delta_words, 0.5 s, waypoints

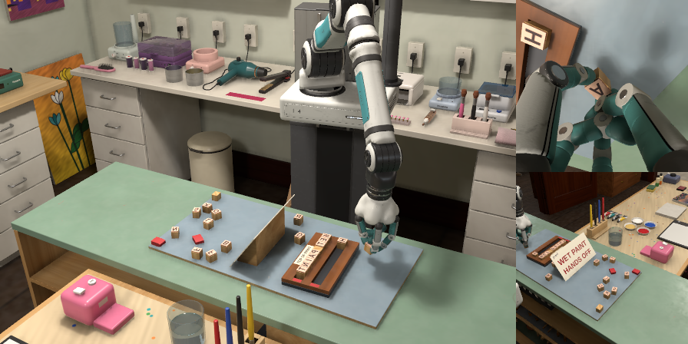R 259 860 1239, -3 100 5, 55 6 -84, 18, tips 0 -25 148, -14 4 119, 7 10 148, -7 11 148, 20 7 92. Base. Camera 927, -2 46 89, 100 4 0

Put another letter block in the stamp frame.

R left 26 up 6 away 13 tipaway 1 cw 52 close 15t500508497i497501496m497495497r503495497l500500501 B500500500
